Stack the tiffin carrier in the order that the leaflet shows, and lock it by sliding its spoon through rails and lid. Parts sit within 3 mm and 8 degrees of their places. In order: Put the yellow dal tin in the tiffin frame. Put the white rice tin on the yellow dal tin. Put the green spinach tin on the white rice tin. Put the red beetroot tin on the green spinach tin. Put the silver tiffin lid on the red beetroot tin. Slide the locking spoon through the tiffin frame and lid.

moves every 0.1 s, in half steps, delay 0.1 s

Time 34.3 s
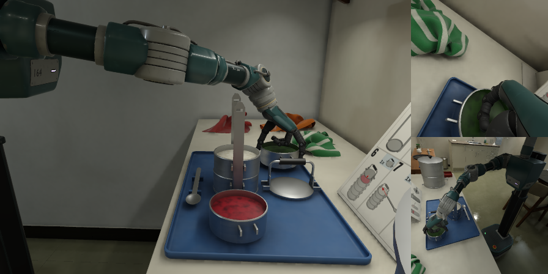C517 R548564435487599503597514481065t509493623i519531585m503615624r486612619l482533581e474495377

R494390500
R496384500e506440492
R496384502e504436502
R494384498
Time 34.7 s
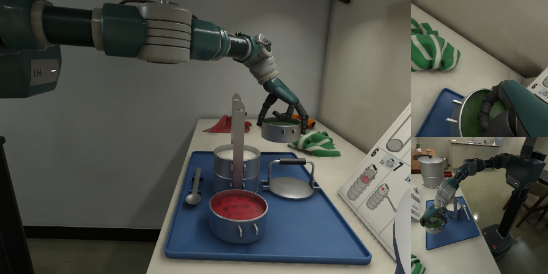C517 R548545435487599503597513481065t509492623i519531585m503615624r486612619l482533581e476487374

R488386495
R479392483
R466398472
R451412455500504500500e499452436
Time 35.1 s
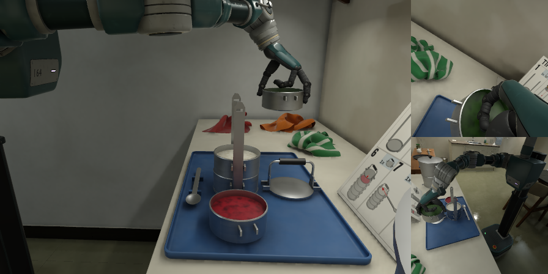C517 R546523434487599503597513481065t509492623i519531585m503615624r486612619l482533581e476475371

R439428443500506500500
R430452432498506502500
R424470426498506502500
R422488422498508502500
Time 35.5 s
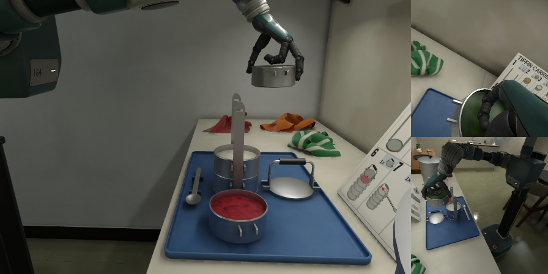C517 R536509423488599503597513478065t509493623i519531585m503615624r486612619l482533581e475467355

R420494422500508502500e477498403
R424498426500506502500e473496411
R430498432498506502500
R447500449
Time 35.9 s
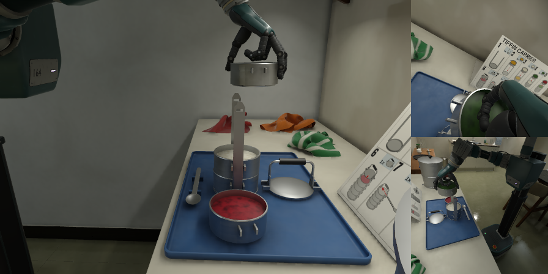C517 R521507407487599504595513473065t509492623i519531585m503615624r486612619l482533581e471466336

R462500468498504500500
R481500487
hold
R498500500500500502500
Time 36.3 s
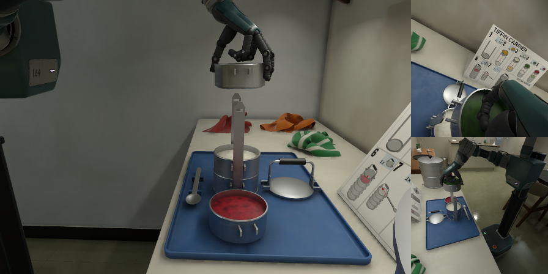C517 R513507399488599504595513470065t509492623i519531585m503615624r486612619l482533581e467467327

hold
hold
hold
R496508504
